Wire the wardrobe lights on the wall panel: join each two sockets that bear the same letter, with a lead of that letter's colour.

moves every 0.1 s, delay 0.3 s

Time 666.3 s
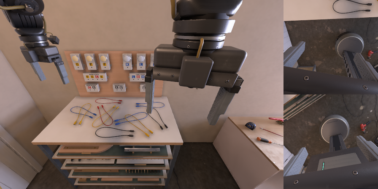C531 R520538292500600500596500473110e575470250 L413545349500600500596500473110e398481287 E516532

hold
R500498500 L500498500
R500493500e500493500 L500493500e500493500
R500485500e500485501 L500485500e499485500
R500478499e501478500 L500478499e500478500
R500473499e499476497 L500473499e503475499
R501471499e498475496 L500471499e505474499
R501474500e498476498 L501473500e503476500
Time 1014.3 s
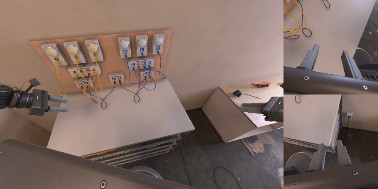C550 R618605319462576553581499559026e661553223 L407611326557575533550500413051e344556245 E512550

hold
hold
hold
hold
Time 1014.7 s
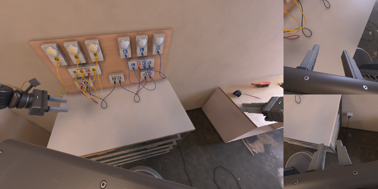C550 R618605319462576553581499559026e661553223 L407611326557575533550500413051e344556245 E512550

hold
hold
hold
hold
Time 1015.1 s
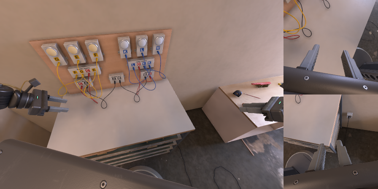C550 R618605319462576553581499559026e661553223 L407611326557575533550500413051e344556245 E512550

done
